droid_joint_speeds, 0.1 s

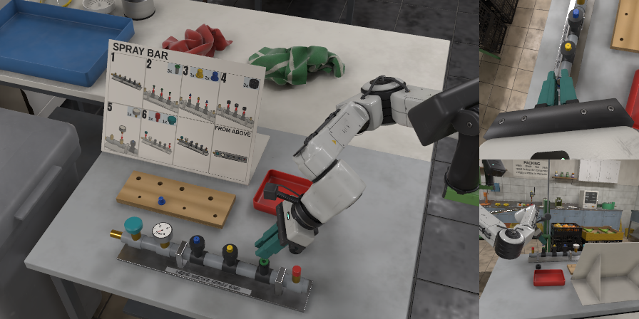R joints 45 64 -89 129 -142 85 55, 753 170 132, 57 24 -78, 38 -93 0, 11. Torso joints 438. Base. Camera 538 836 1102, 25 -65 -71, -94 -33 -3

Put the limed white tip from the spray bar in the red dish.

[0.24, 0.14, 0.27, 0.18, 0.25, 0.27, 0.12, 1.00, 0.000, 0.000, 0.000, 0.00]
